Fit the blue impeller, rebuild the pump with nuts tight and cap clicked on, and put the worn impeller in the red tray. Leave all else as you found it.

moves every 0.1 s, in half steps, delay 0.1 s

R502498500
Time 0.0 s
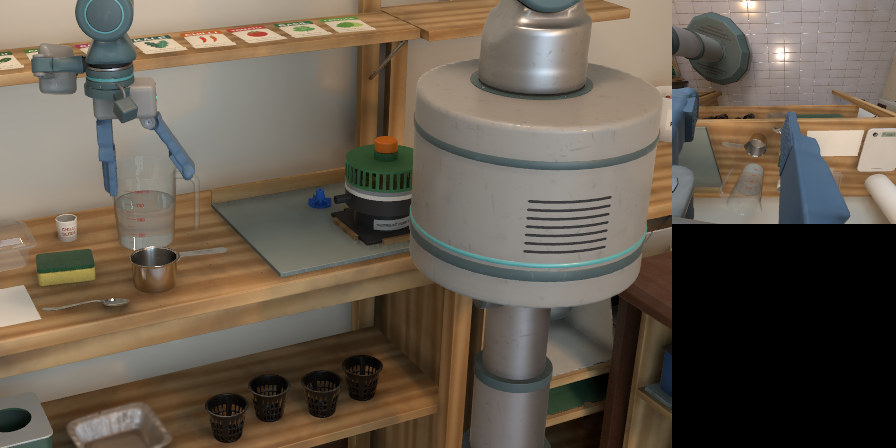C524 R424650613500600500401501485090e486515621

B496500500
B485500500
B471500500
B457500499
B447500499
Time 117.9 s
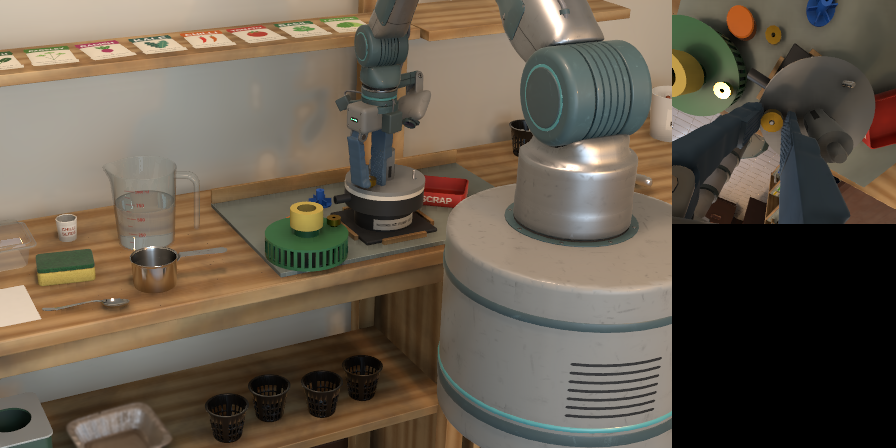C524 R518691723500600500573500568024e542553667

hold
R503496503500490500500
R499496504500450500500
R494496506500408500500
R493496503501388502500
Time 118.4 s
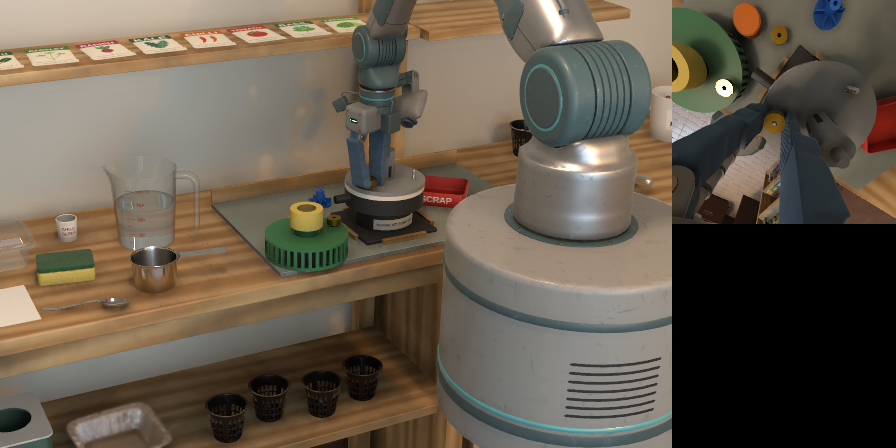C524 R518691724500600500563500578023e542554667

R492496502501384502500
R491496498500384500500
R492496497500386500500
R493494493500386500500
R495494492500386500500
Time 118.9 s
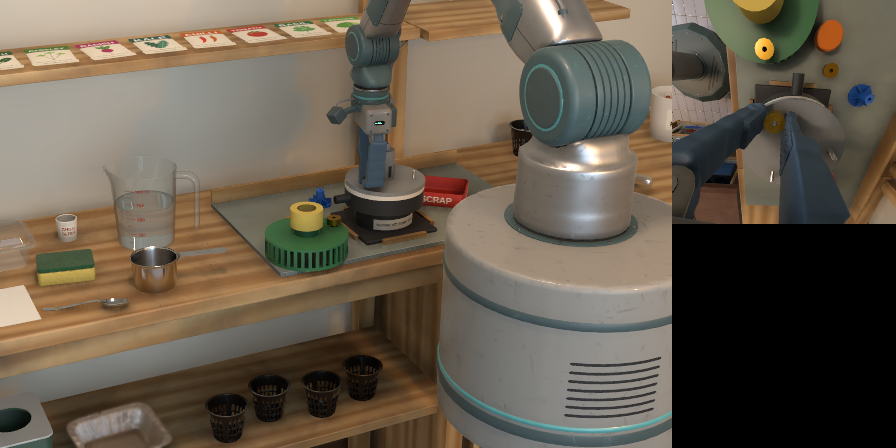C524 R515691724500600500466500594023e540554667

R495494490500386500500
R498494487500386500500
R500494486500386500500
R503494486500396500510
R504494491500436500500
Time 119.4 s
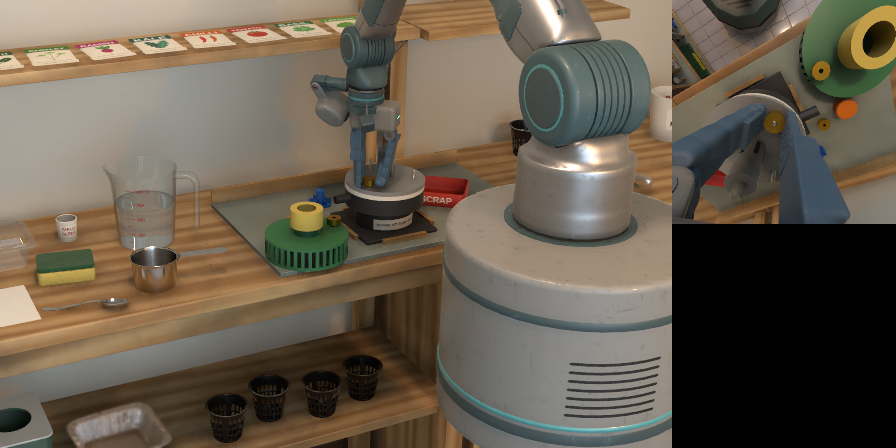C524 R513691722500600500402500519023e539554666

hold
R506496497
R506496499500510500500
R504496504498550500500
R501496508498592500500
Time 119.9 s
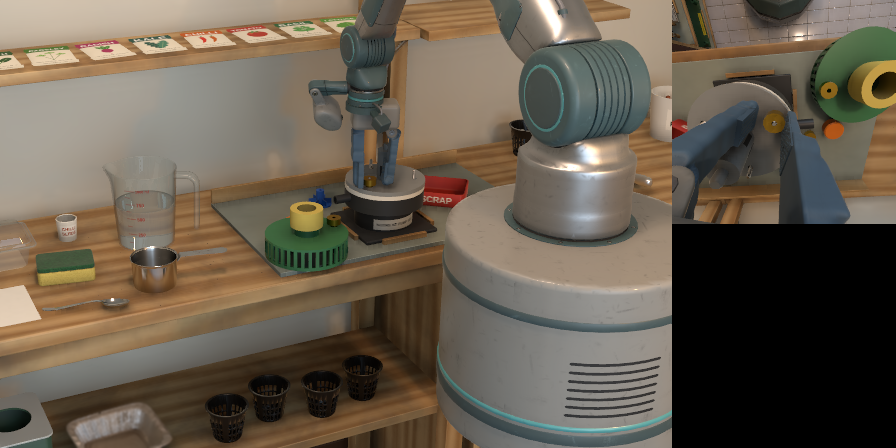C524 R513691721500600500400500492033e539553665

R504498512500612500500
R507498511500614500500
R511498510500614500500
R513496507500614500500
R515496505500614500500
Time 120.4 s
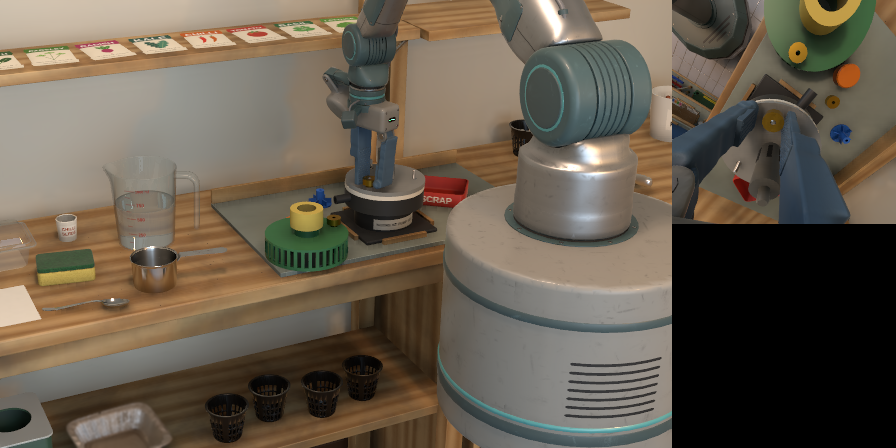C524 R514691724500600499435500576033e540555667

R515496501500612500500
R515498498500612500500
R516498497500612500500
R520498496500614500500
R516496492501604502496
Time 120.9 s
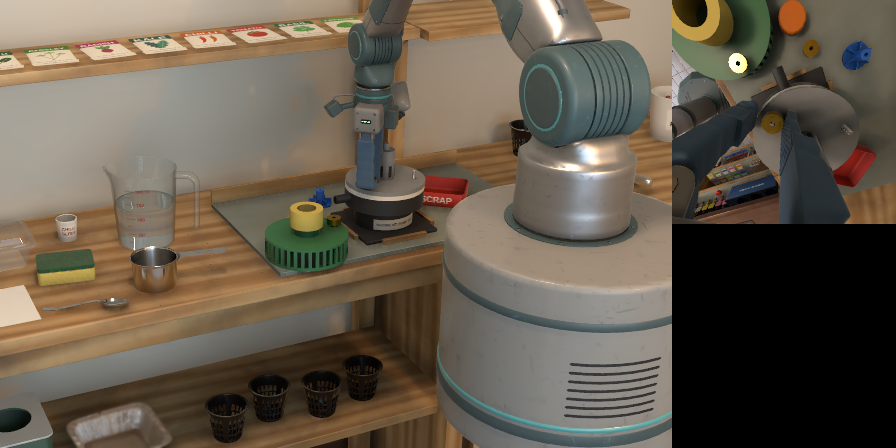C524 R517691725500600500532500595033e542554667

R506498490500562500500
R501498492500522500485
hold
hold
hold
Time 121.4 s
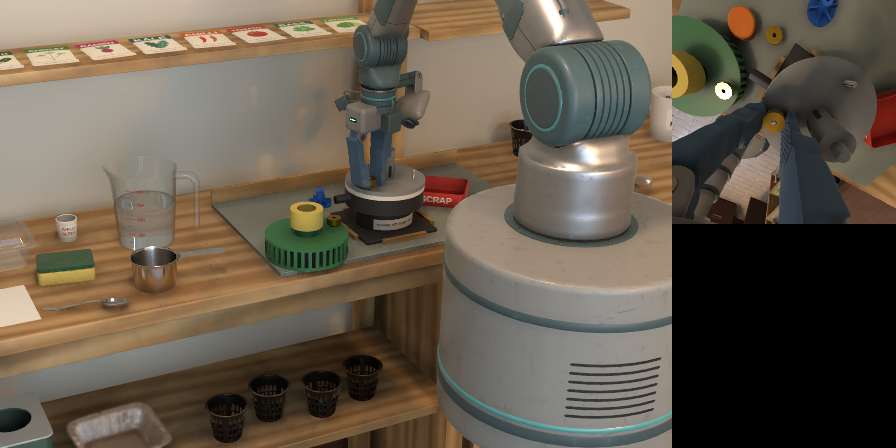C524 R518691723500600500573500568024e542553667

R501496501499488501500
R497496503500448500500
R494496506500408500500
R491496505500390500500
R491496500501386502500
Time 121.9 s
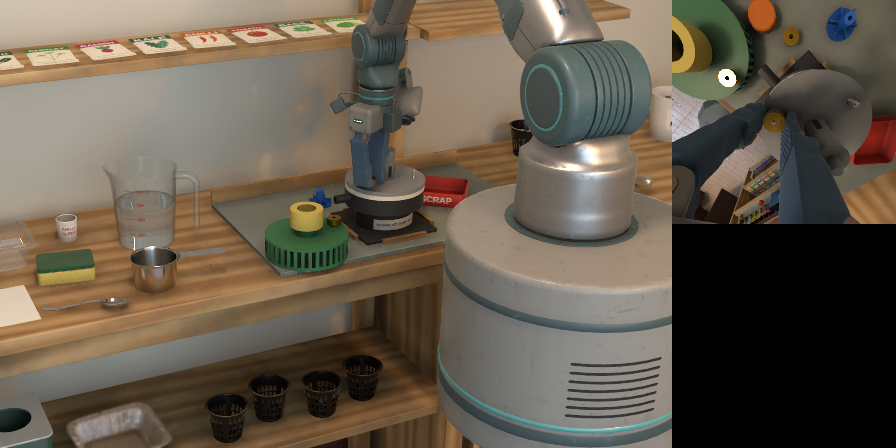C524 R518691724500600500546500589024e542554667

R491496498501386502500
R492496494500388500500
R493496493500388500500
R493496489500386500500
R496496488500386500500
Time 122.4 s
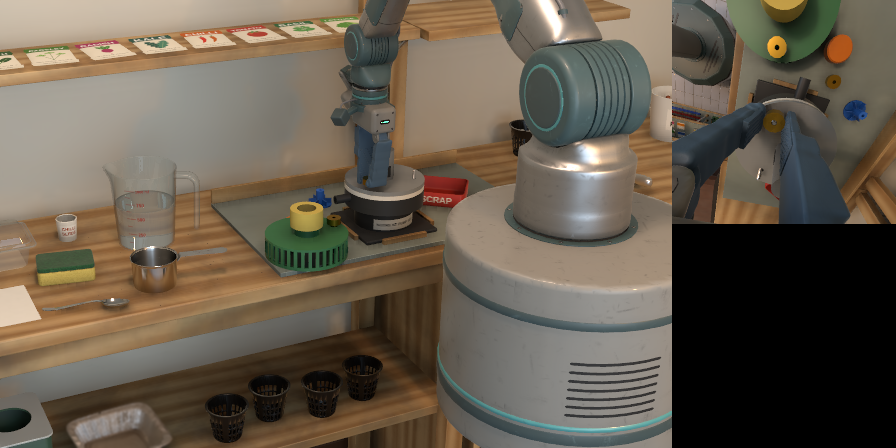C524 R515691724500600500447500585024e540554667

R498496484500386500500
R502496484500386500500
R505496485499398498500
R506496489498438498500
hold
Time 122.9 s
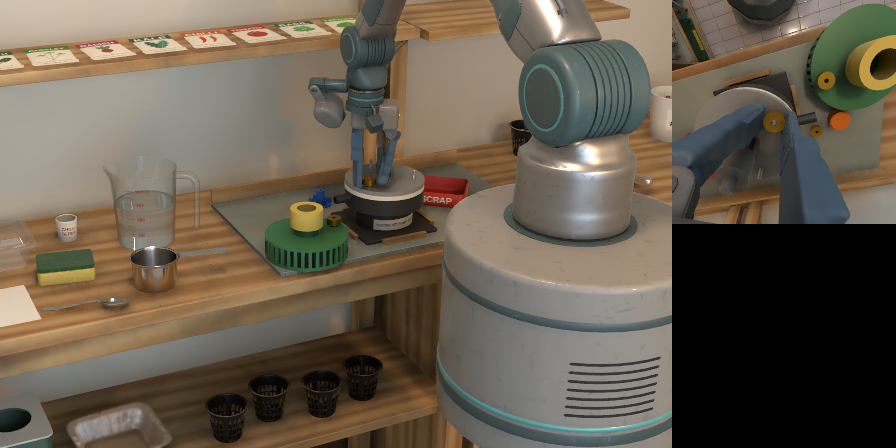C524 R513691722500600501400500500024e539553665

hold
R502496498500500500500
hold
hold
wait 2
R502496498500500500510
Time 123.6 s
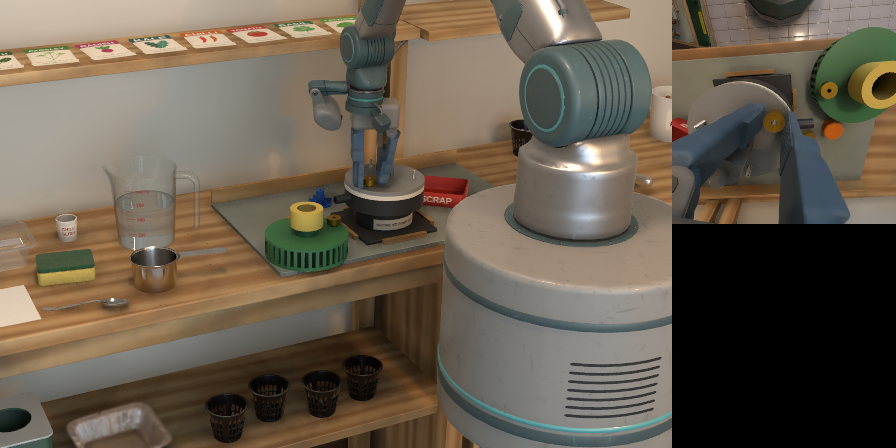C524 R513691722500600500401500490024e539553665

R502496498500500500509
hold
hold
R504498500500522500500
R504496504500566500500
